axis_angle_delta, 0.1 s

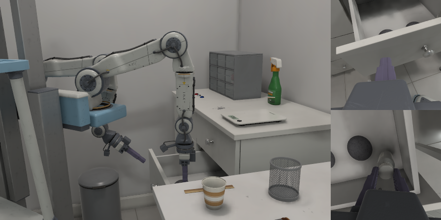R 427 -487 121, 0 0 -100, -90 -44 0, 29. L 517 -215 129, 39 -66 -64, -86 -51 0, 0. Camera -513 -1001 692, 82 52 -24, 53 -85 -3

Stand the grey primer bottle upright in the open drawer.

right position: 0.0 0.0 -0.2; rotation: -0.86 -0.49 -0.17 0.1; gripper: 5.4
left position: 0.0 0.0 0.0
